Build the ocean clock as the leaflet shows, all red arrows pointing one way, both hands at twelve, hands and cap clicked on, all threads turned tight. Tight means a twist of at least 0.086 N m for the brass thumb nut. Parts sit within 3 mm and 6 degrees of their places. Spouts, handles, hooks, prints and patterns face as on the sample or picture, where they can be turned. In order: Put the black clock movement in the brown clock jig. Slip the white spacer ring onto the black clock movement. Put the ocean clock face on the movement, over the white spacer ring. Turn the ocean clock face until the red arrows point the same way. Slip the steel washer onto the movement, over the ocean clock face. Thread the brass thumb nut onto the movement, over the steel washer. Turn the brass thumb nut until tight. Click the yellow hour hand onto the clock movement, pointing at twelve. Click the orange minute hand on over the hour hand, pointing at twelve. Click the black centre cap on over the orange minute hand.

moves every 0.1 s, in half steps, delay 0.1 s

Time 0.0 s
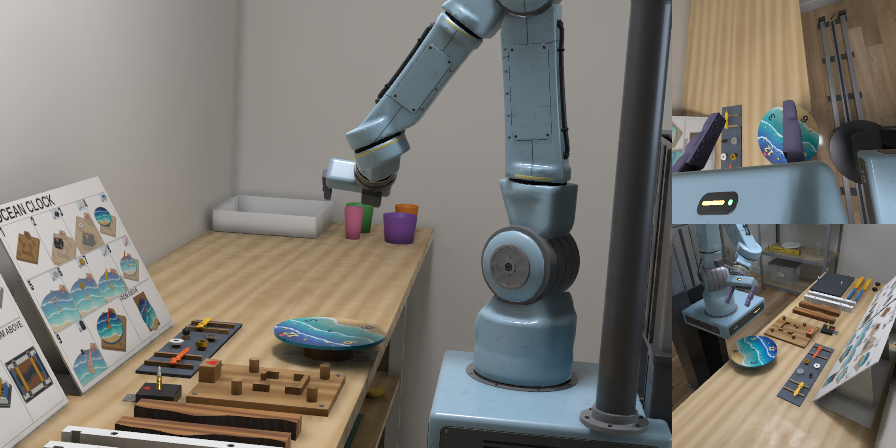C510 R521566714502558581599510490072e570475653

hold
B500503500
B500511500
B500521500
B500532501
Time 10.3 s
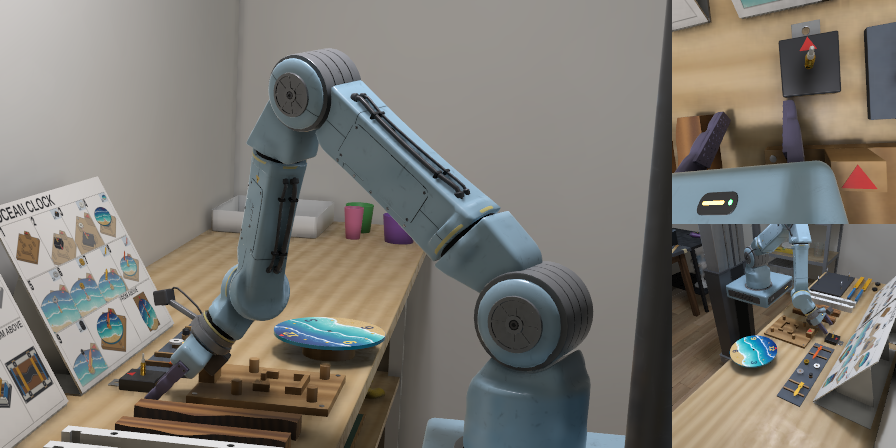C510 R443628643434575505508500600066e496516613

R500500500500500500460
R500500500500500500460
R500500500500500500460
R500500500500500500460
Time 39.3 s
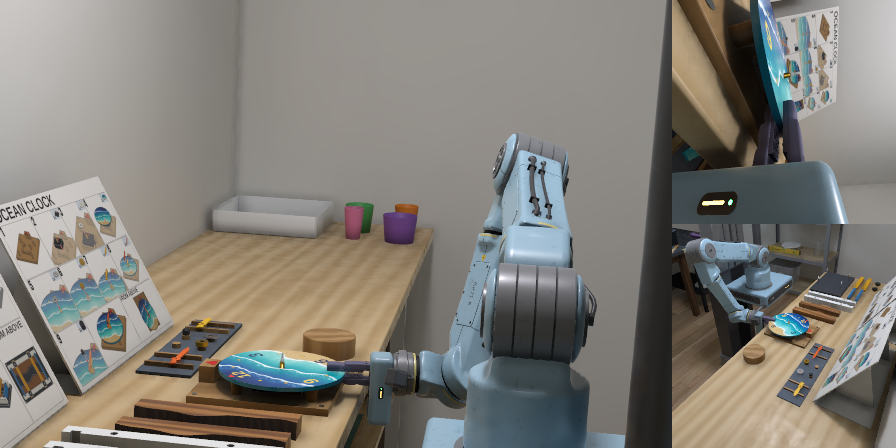C510 R505622651400500498500400499005e578545665

hold
R500498500500500500510
R500498500500500500509
hold
hold
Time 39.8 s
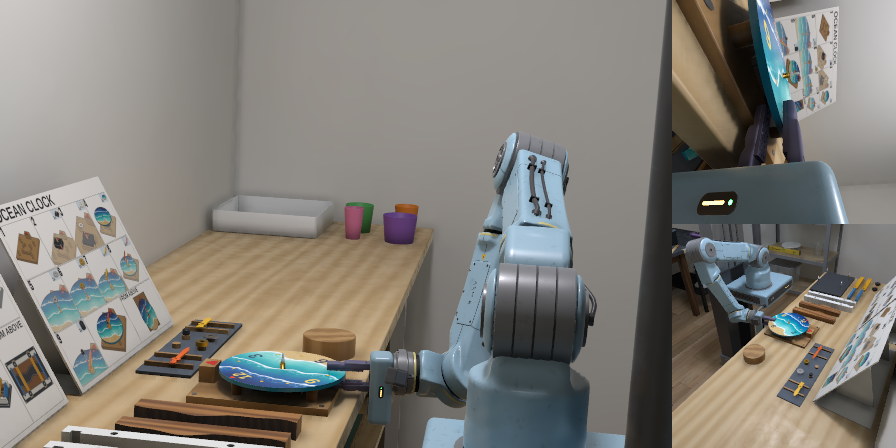C510 R505622651400500498500400499015e578544665

hold
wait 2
R510498500
R526494500
R547488501
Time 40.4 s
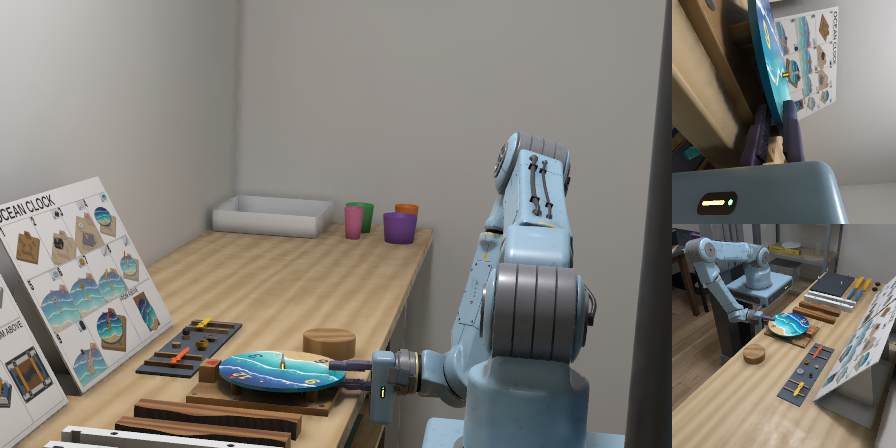C510 R506622651400500498500400499015e579544665

R557480501
R537452504493502498500
R505430506485504494485
R479450509473508488500
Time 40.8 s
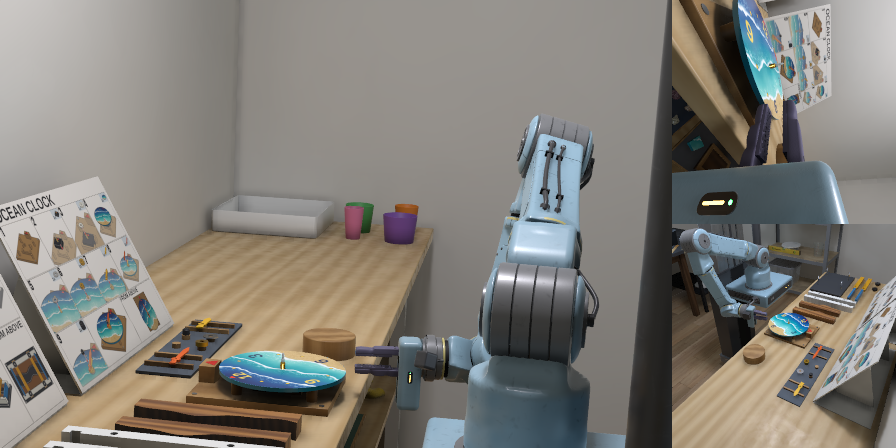C510 R515614652400501499499400502015e586537660

R470482514463512483500
R465498518457514481500
R466500515457514481500
R466502515457514481500
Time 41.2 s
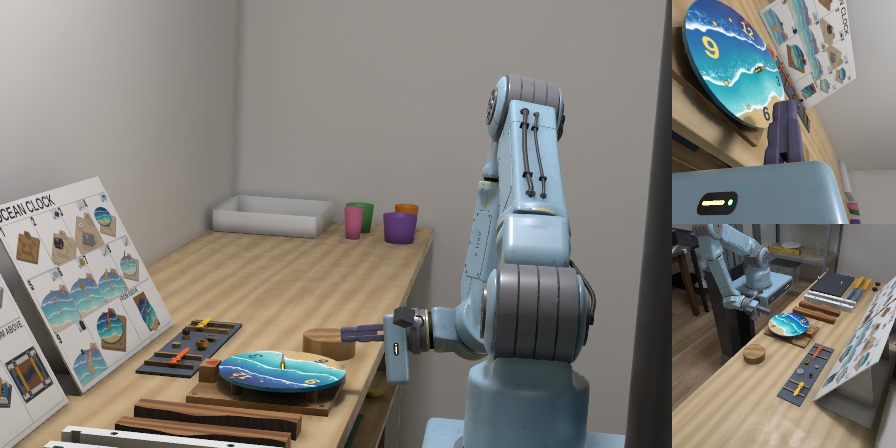C510 R509609655401514506488405531000e573522655

R466502515457514481500
R467502513457514481500
R468500515457516481500
R468500515458514480500
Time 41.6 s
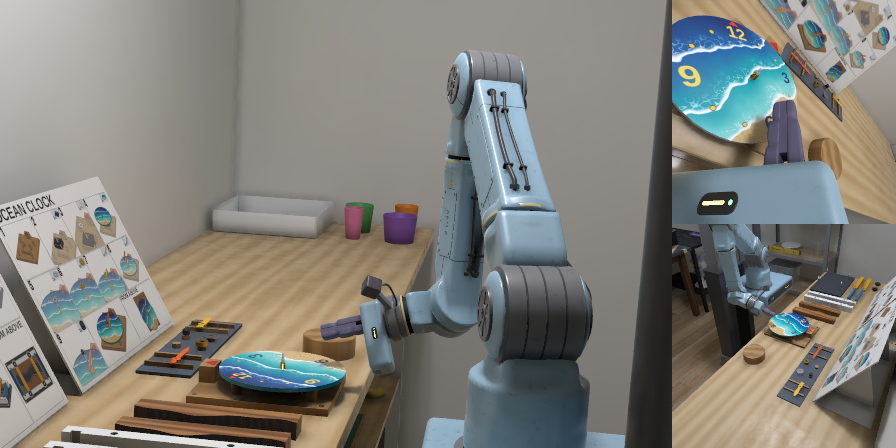C510 R501610658405530509481423561000e557514649

R467500513459514481500
R469500512457514481500e461474467
R469502512457514481500
R470500514457516481500
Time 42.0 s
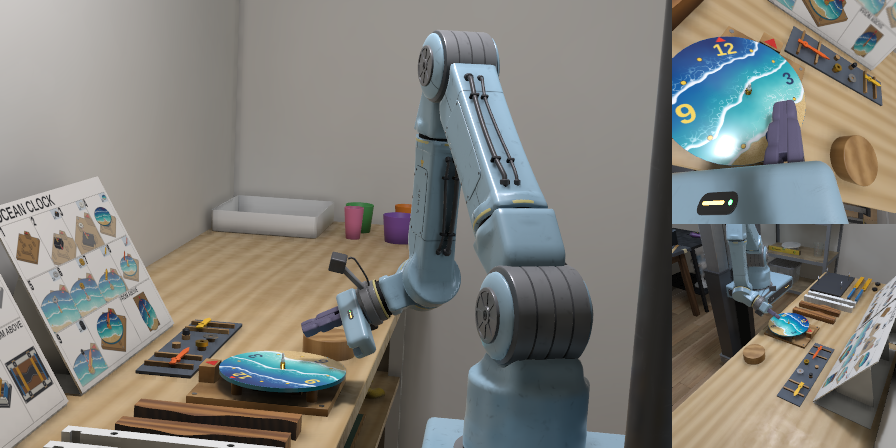C510 R494609661412546506479449584000e546507641

R468500511457516481500
R469500512457514481500
R469502512458514483500
R472516510462512484500
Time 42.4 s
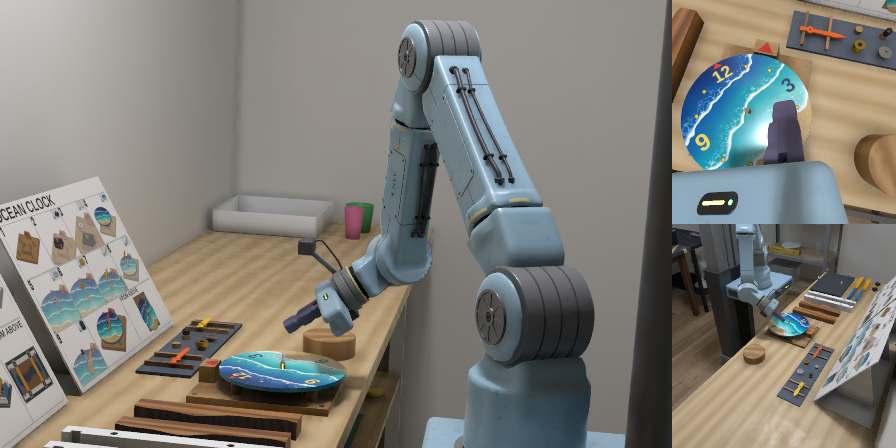C510 R487609664419559499484481597000e538504635

R479532506470510488500
R488536504484506493500
R496530501495502497500
R500518500
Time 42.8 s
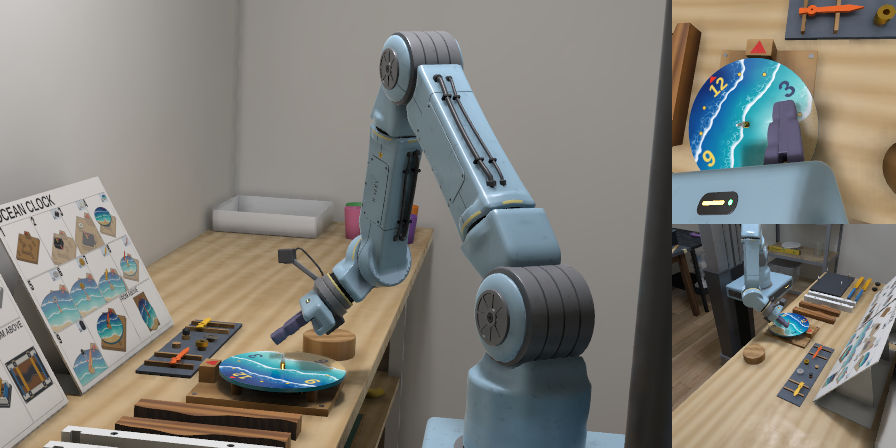C510 R483616665424564492489500599000e532508636

hold
hold
hold
R502508499
R502516499
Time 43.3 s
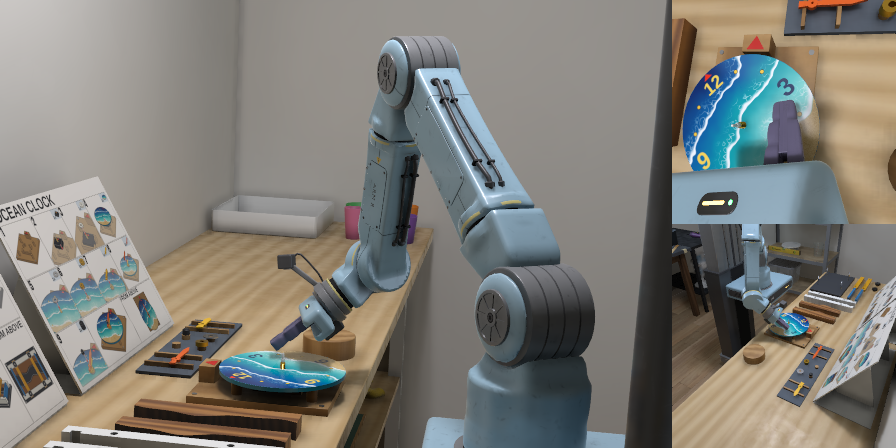C510 R483617665424564492490500599000e532509638

R500516500
R501512502
R508506501
R518504501
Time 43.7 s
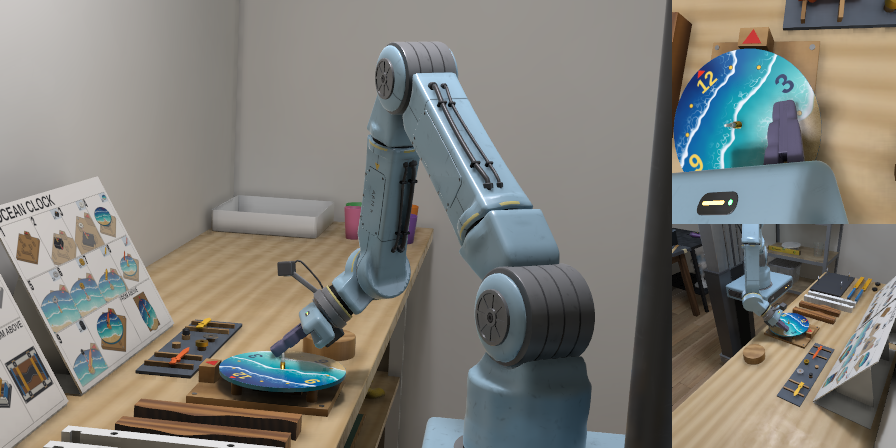C510 R483620665424564492489500599000e531511640

R528504500
R534504498
R537504491
R536502487
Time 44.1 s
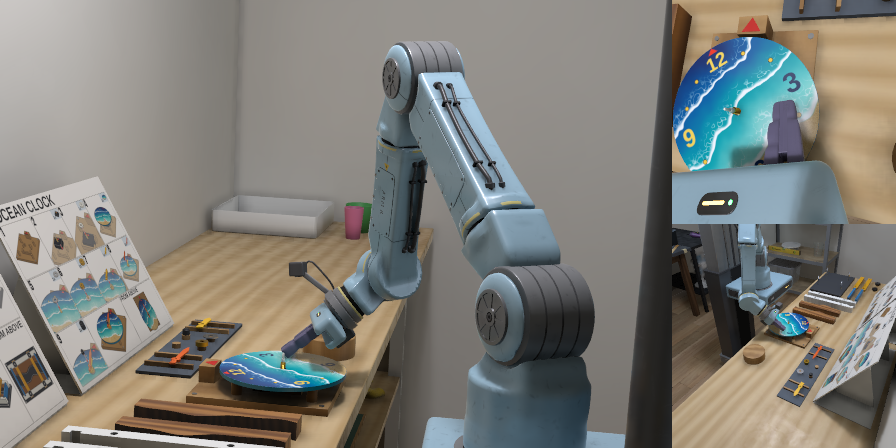C510 R489620665423564492490500599000e534511640

R527502486
R520502487
R511502491
hold
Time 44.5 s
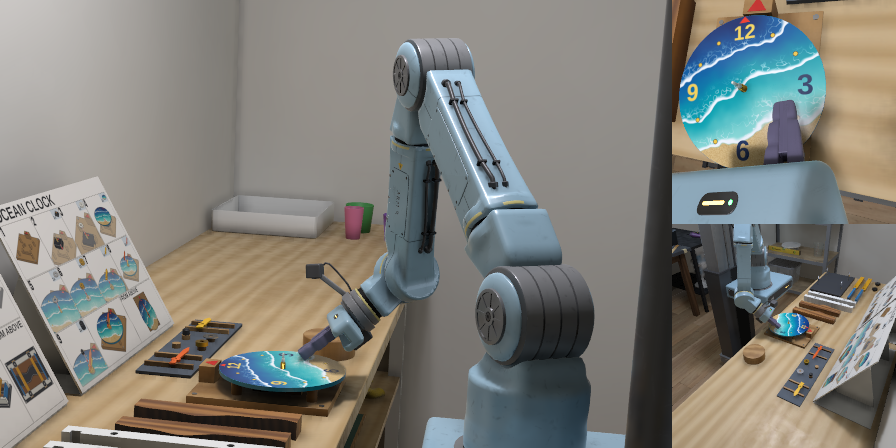C510 R495620663424564493490500599000e537510641

hold
R502502499
R503502497
R505502496
hold
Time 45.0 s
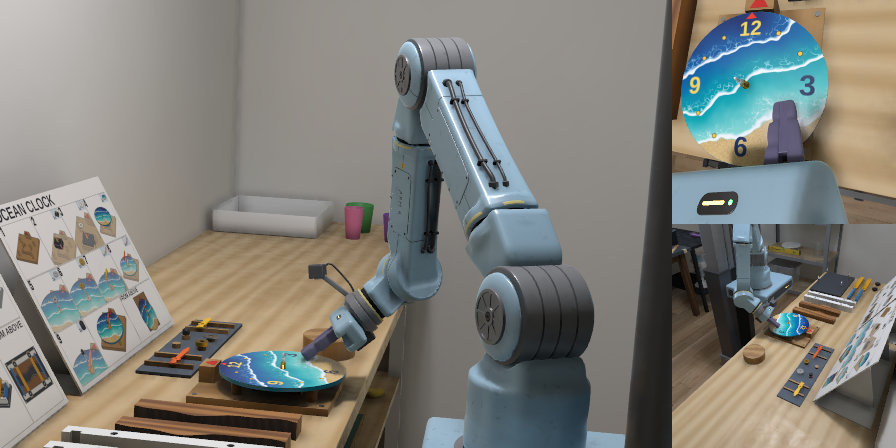C510 R496620662424564492490500599000e538510641

hold
R500502497
hold
hold
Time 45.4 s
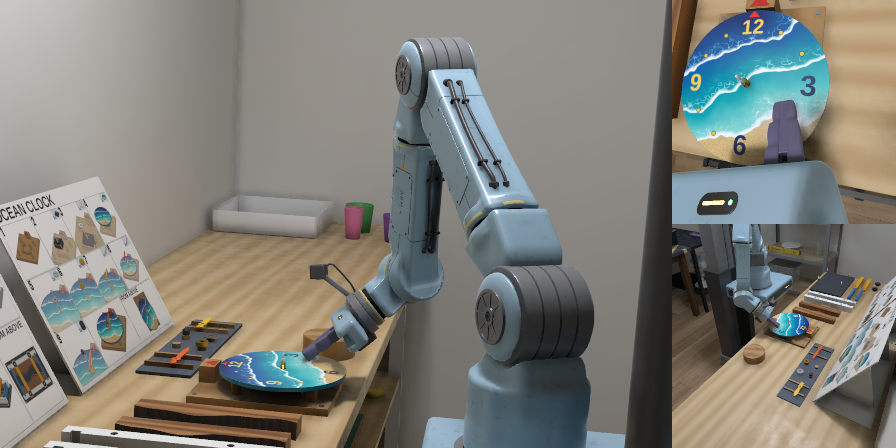C510 R496620662424564492490500599000e538509641

R499488498
R497474503500500500531
R482466525500504500500
R464470552498510501500
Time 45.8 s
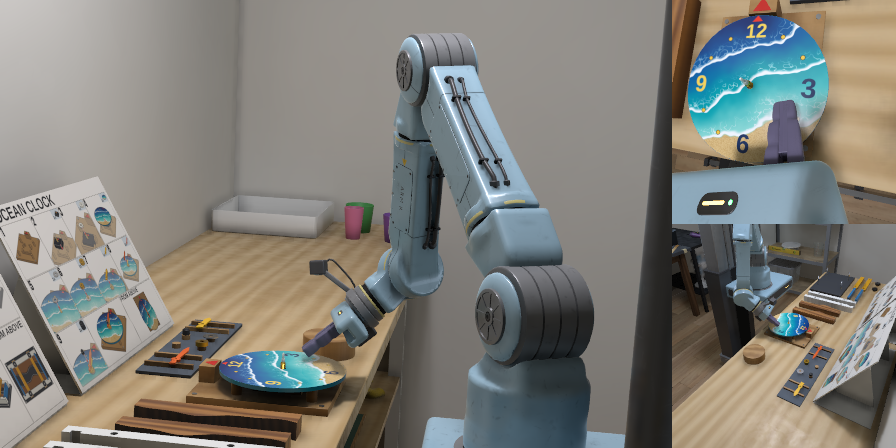C510 R496617662424564492490500599000e538507639

R449486571500514500500e481512502
R444502583500516500500
R439510590501516502500
R437510591501516502500
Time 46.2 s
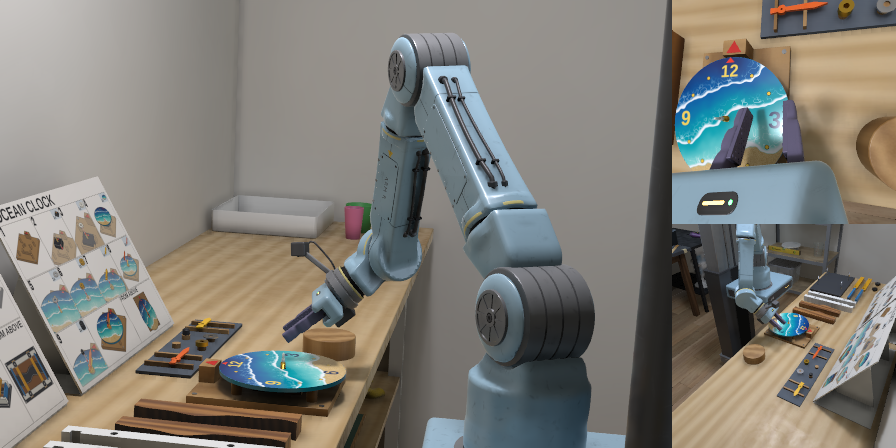C510 R486614676423564499499500600037e534509639

R439510590500516500500
R439510590500516500500
R439510590501516502500
R442510590501516502500
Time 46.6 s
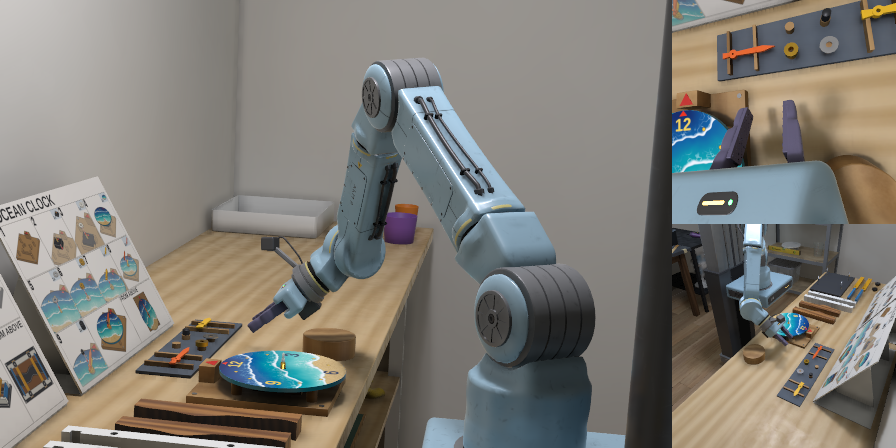C510 R472616695423564508510500599037e526519643

R444510583501516502500
R450510576500514500500
R463506556500512500500
R476504537
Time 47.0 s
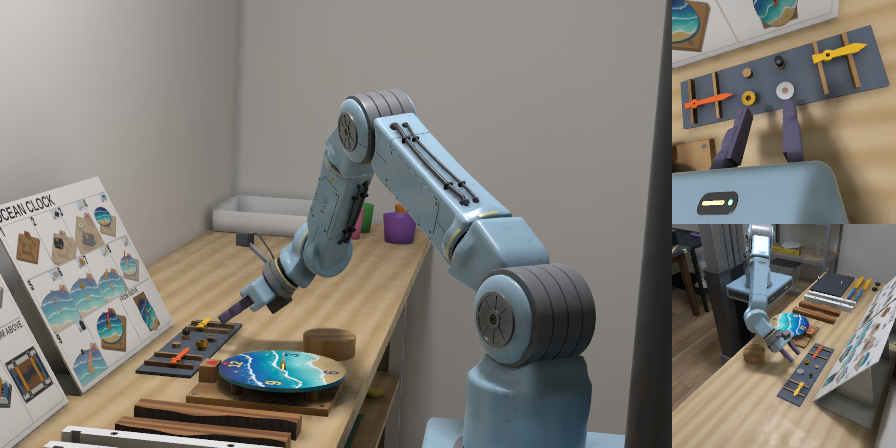C510 R460617713424563516521501598037e518531647

R489502519503504500500
hold
hold
R495510497
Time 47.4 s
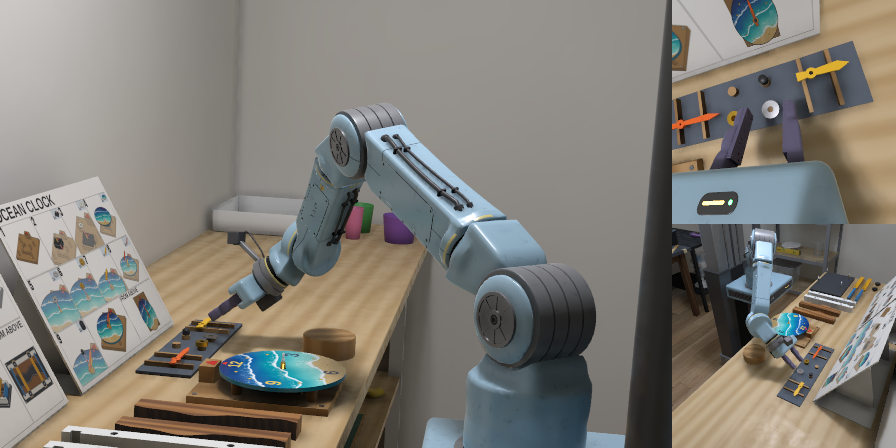C510 R457618718425563519525500597037e516535648

R489520493
R485528491
R487530493
R491528495
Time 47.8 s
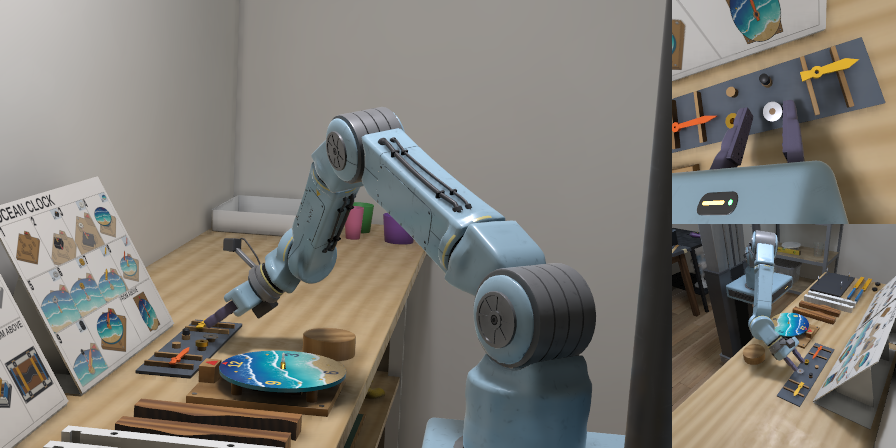C510 R455622717425563519525500597037e515537648

R496520495
R497510497
hold
R500500500
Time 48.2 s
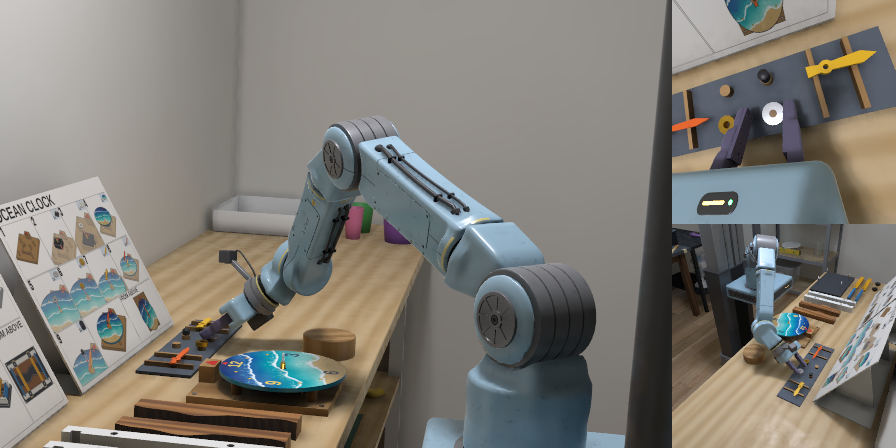C510 R454626716425563519525500597037e514540649

R502498499500500500463
hold
R500500500
hold
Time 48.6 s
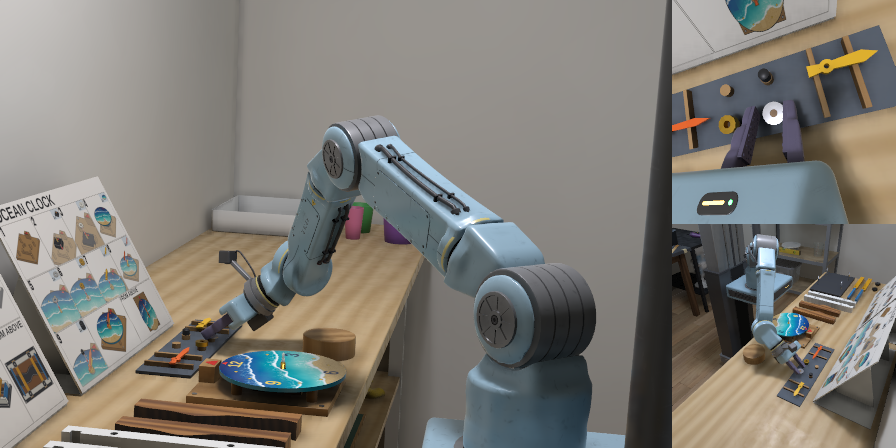C510 R454626716425563519525500597025e514539649

hold
hold
hold
hold
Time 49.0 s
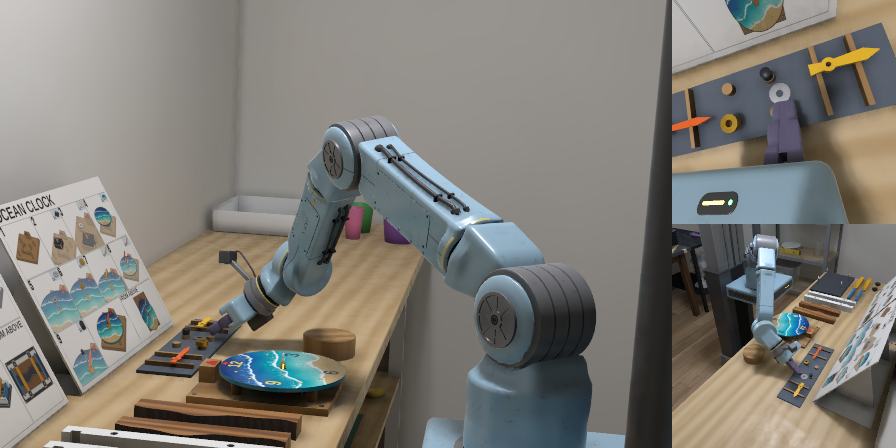C510 R454626716425563519525500597000e514539649

R501492502
R504482502500500500537
R511470504
R516466507
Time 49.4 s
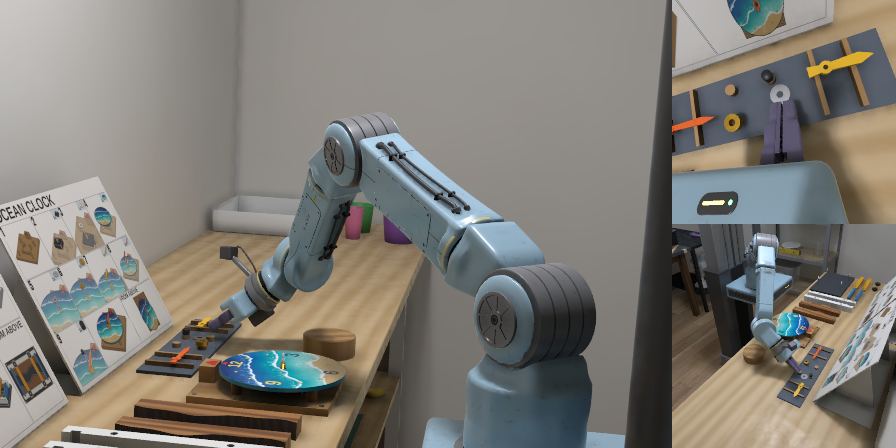C510 R454623716425563519524500597005e514538649

R516472507
R511480504
R506492501
hold
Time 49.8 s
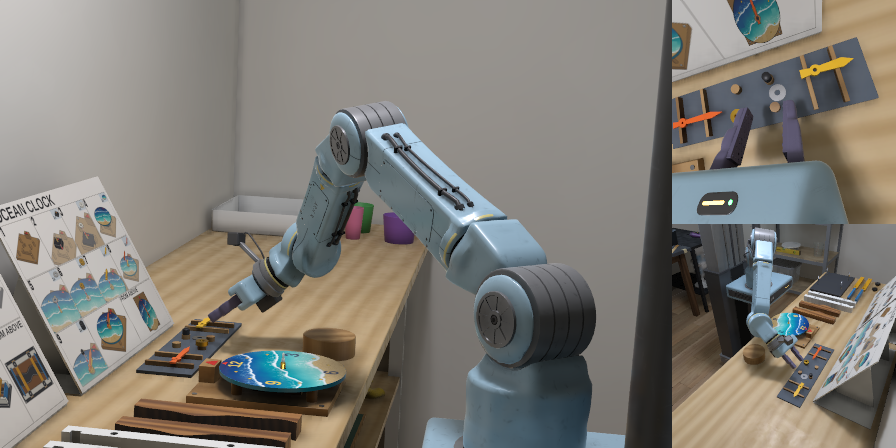C510 R457618717425563519525500597037e516534648

R500500500
hold
R500498500
R498490501497500497500
R497484503497500490500
R491492505494500477500
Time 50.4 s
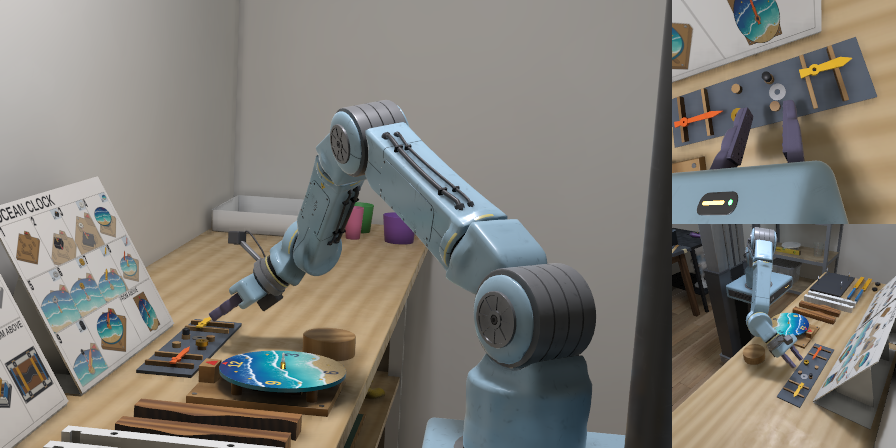C510 R457617717425564519525500597037e516533647

R489508509491500463500
R488518510488500456500
R488518510488500453500
R488516510489500455500
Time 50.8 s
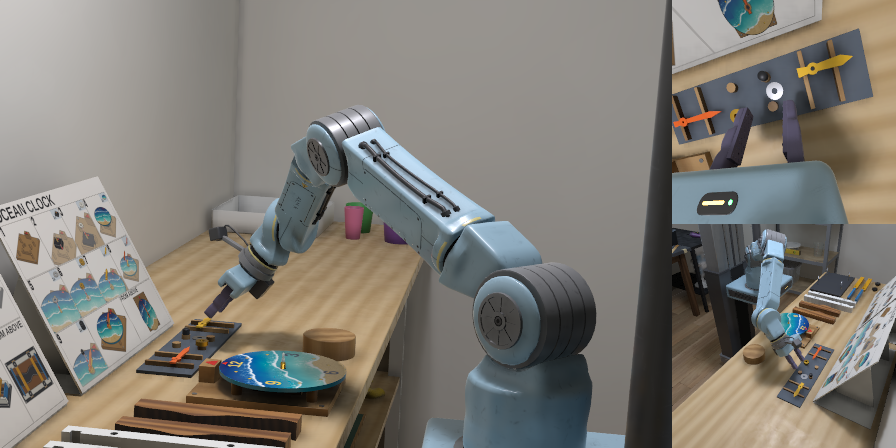C510 R455618719443581514524501597037e507538643

R489514509490500459500
R493510508493502469500
R497506505495502481500
R498504501497500490500
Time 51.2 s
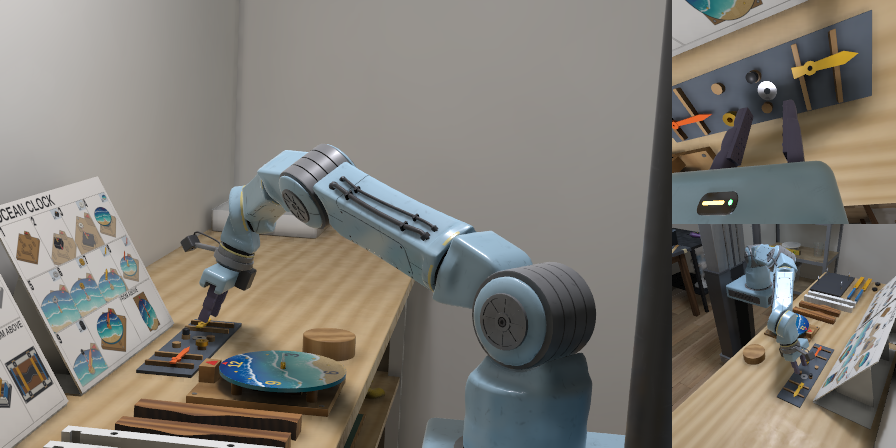C510 R453620720469595508525500597037e499553643

hold
hold
hold
R492506499
